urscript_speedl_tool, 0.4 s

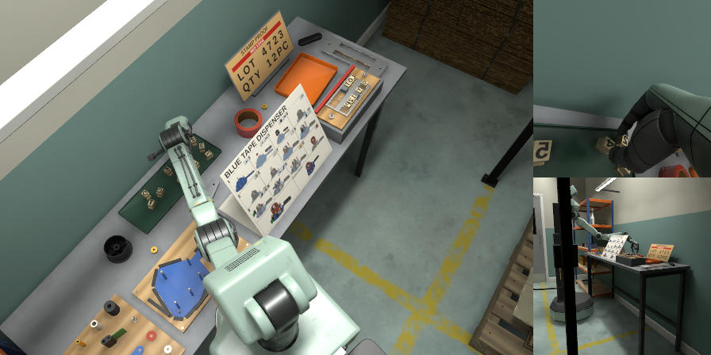R -319 1386 934, 18 98 11, -34 -4 94, 11, tips 19 35 149, 21 77 150, 8 53 89, -13 48 80. Base. Camera 2296, -2 87 50, 100 2 0

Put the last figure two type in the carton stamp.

speedl(in_tool([0.005, -0.003, 0.019, 0.00, 0.00, 0.00]), a=5)
rq_move(232)
set_thumb([0.000, 0.000, 0.000])
set_index([0.000, 0.000, 0.000])
set_middle([0.000, 0.000, 0.000])
set_ring([0.000, 0.000, 0.000])
set_base([0.000, 0.000, 0.000])
